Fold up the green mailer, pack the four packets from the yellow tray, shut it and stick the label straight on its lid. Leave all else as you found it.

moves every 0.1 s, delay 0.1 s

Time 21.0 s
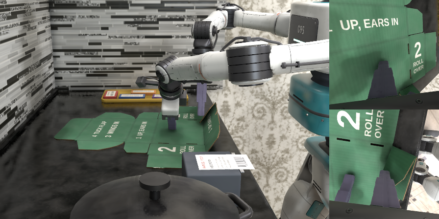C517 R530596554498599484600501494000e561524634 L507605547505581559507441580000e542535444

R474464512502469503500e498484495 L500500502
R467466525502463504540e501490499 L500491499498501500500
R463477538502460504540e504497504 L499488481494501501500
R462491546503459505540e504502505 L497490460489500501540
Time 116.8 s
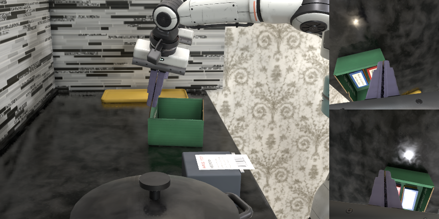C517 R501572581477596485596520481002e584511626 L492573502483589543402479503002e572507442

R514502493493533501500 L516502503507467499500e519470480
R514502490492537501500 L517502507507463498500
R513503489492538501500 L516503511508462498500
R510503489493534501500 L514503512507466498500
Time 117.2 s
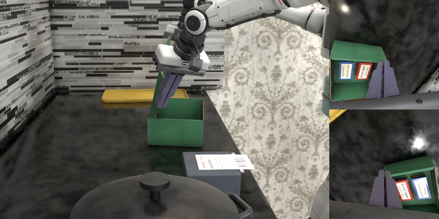C517 R507573578469594489576518438002e588510631 L498574503463584539412481456002e580493435

R507503489494528501500 L511502511506471498500e513469540
R505502489495525501500 L508501510505475498500e507483531
R504502489495525500500 L507501510505476498500e504491525
R503502488495527501500 L506501512505473498500e503493529
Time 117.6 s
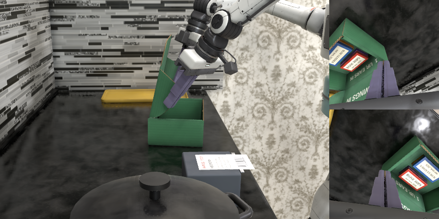C517 R511574574464593495540510409002e588508630 L503575507448581527441489420002e587478450

R502502488494529501500 L505501514506471498500e502496533
R501501488495527501500 L504501513506472498500e500500528
R500501490496523501500 L503501511505476498500e495506516
R501503493498516506500 L503503507504484503500e498503512
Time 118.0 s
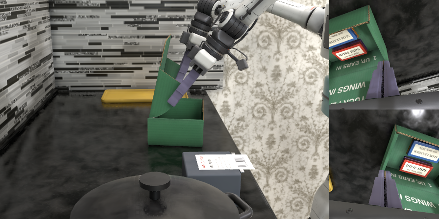C517 R512575568464593501500502400002e585505625 L505575512442580510479497402002e589476464

R503507497500507512500 L504506502503493510500e505497516
R505509500502502516500 L507508499501498513500e506497516
R506511501502500517500e507501509 L508510498501499514500e494507503
R505513501503500518500 L506513499501500516500e480520488
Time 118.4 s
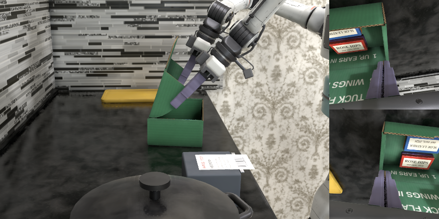C517 R513577566451587506486499401002e585505625 L507577514430571506492501400002e590476471

R503510500502501515520 L504510500502500513500e480521488
R501505501501501508500 Le491511495
R500501501 L500500501501500500500
hold
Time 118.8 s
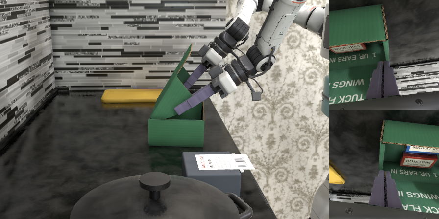C517 R515581566436576507487498401002e586507627 L509581514418557507492501400002e583483467

L501500500
hold
R501499500500500500500
R504499499500500498500
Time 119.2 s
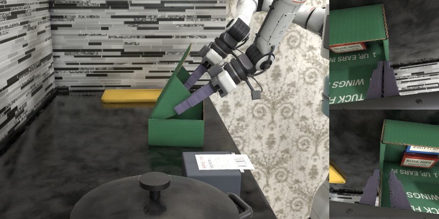C517 R515581566435576508486498401022e586507627 L509581514419558507492501400002e583483467

R512502499499500496500
R523506497499500495500
R528502507501493494500
R524491525504481493500
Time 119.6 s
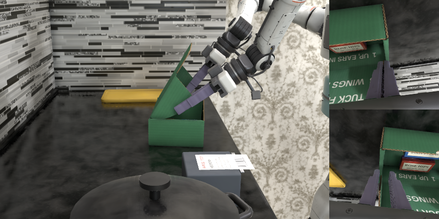C517 R520582565439579507486498401022e587507628 L509581514419558507492501400002e583483467

R512479531505472492500e547499541
R496469522505470492500
R484462512506469492500
R480460508506468492500
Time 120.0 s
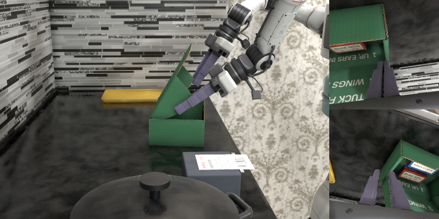C517 R525574576448585492522504403022e603506642 L509581514419558507492501400002e583483467

R479459507506468492528
R479458502507467492500
R479458493507465492500
R481463482506466492500
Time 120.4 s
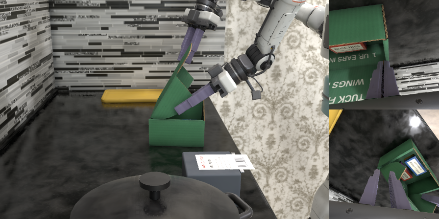C517 R516556579467592479565506425026e599502637 L509581514419558507492501400002e583483467

R484470472506468493500
R487478465506470493500
R491488460505472494500
R493496457505475495500
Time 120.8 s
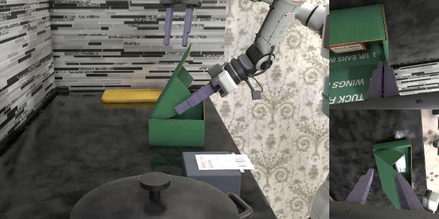C517 R510543569488596476592502460050e582497614 L509581514419558507492501400002e583483467

R496502456503484497500
R498506456
R498505473
R498501491
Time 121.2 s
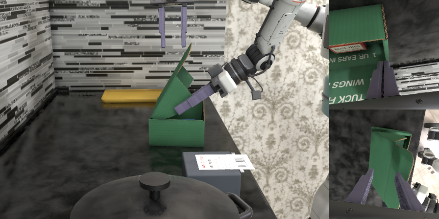C517 R508542548502598479599496490050e573498590 L509581514419558507492501400002e583483467

hold
hold
R500500500
hold
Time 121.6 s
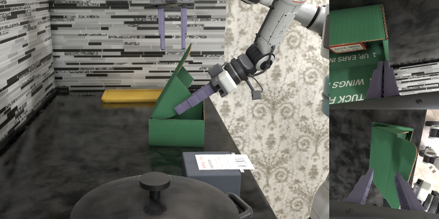C517 R507543546501598479599496489050e573498588 L509581514419558507492501400002e583483467

R501502500
R504505499500499500500
R507508499
R511509499
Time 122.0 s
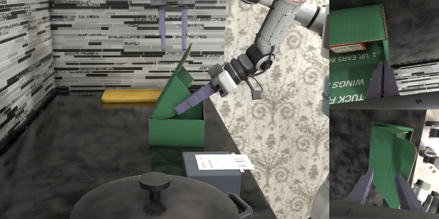C517 R508544545501598479599497490050e573498590 L509581514419558507492501400002e583483467

R513512499e505497519
R512516499
R511519499
R510523500
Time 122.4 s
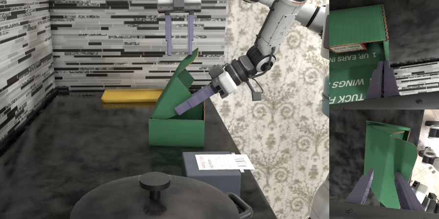C517 R513548545501598479599497490050e575498598 L509581514418557508492501400002e583483467

R507524500
R501523501
R497521501
R494520501
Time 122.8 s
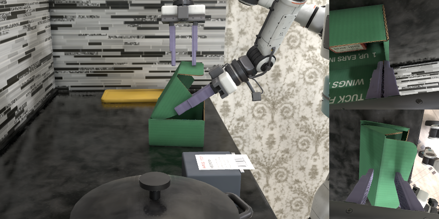C517 R516556545501598478599497490050e575500603 L509581514418557508492501400002e583483467

R493519501 L500499500500500499520
R492517501
R493513502501500500500
R495508501
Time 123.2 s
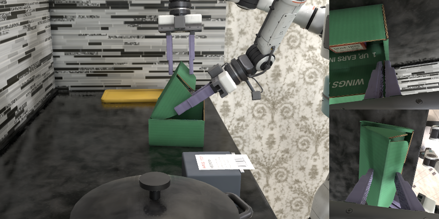C517 R513562545502598479599496490050e573504602 L509581514419557507492501400017e583483466

R497505501 L501502500500499498500
L503501499500499493500e500499491
L510502499499499486500e501497481
L522506498498499478500e499500472
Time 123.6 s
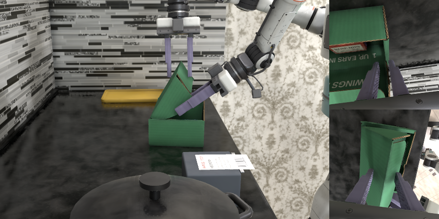C517 R513564545502598479599496490050e573505601 L510581514421561507493502400022e583482465

R499504501500500502500 L529505489502500477500e501501458
R501505501501500505500 L527499468509500484500e510498438
R505508500502500509500 L525495451516498491500e523498420
R508512500502500512500 L528494445521496493500e536506409
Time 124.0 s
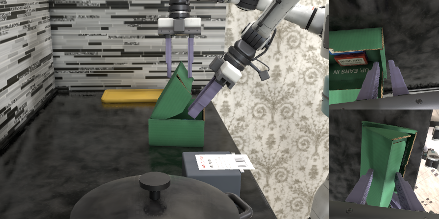C517 R513564545499598479600499490050e574504603 L520582507441581509495508400022e585482446

R510514500501500514500 L530494447523496493513e547516409
R509515500501500515500 L527495454522496493500e551523422
R508515500501500514500 L524496460519496494500e552537432
R507514500501500513500 L521496462517497495500e555554437
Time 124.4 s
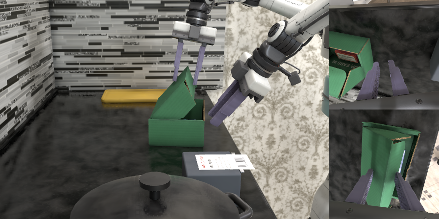C517 R516568545481596481598517490050e580501615 L531579487448580530501536407022e603488408

R507515501502500512500 L520497462517497494500e558565447
R506515501502500512500 L521498462517497494500e562571460
R505515501502500513500 L521497463517497494500e560575474
R504516501502500514500 L522500460518497493500e558573488
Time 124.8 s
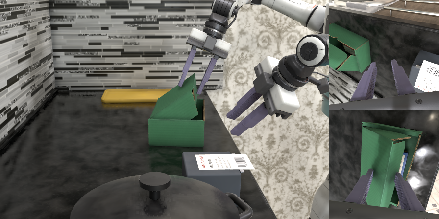C517 R520575544459590483591540491051e584500620 L541577468452571551510563423035e629515385

R504519501502500516500 L523507451521496492500e560560500
R506518500501500510509 L522512448522496493500e552538506
R509512500499500493500 L517514454519496494500e535516506
R510506500498500478500 L510512469513497495500e516503503
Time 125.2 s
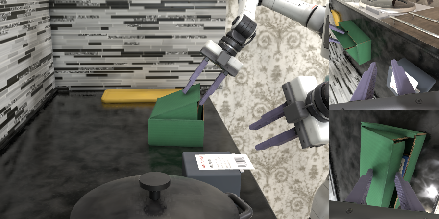C517 R522581544441579485581559492051e584502621 L551578449455557569521582446035e654541383

R508504500498500471500 L504507485506499497500e504500501
R506506499498500470500
R504506499497500472500
R504507499498500475500
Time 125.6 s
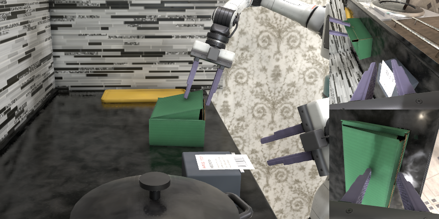C517 R526583544474595482596525490060e582502619 L554581440456549575525587458035e658542384

R502507499498500478500
R501507499498500483500
R500506500499500489500
R501505500500499493500
